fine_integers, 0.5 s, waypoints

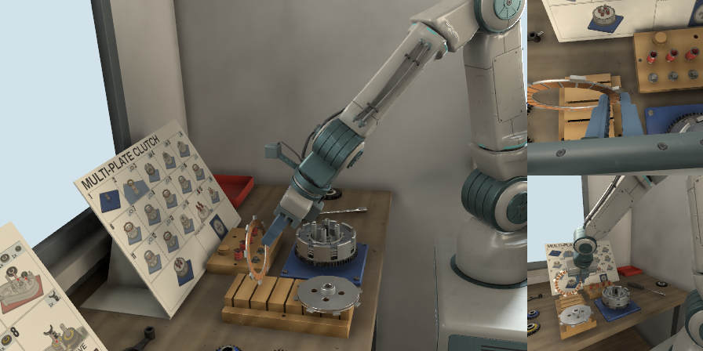R 479 202 945, 57 -1 -82, 0 -100 1, 12. Base. Camera 230 1056 1402, 27 -90 -35, -96 -26 -6
47901,20166,94514,29838,30,9406,1213,0,0,0

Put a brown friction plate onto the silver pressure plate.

43291,20265,95195,31371,144,1171,729,-6,4,5
